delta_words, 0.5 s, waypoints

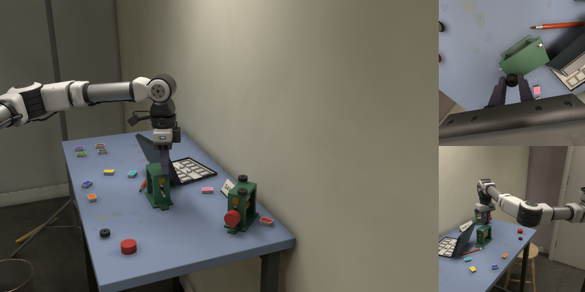R -148 489 1134, 0 100 0, -5 0 100, 24. Base. Camera 603, 0 35 94, 100 0 0

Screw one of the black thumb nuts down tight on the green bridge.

R right 0 open 15 B500500500
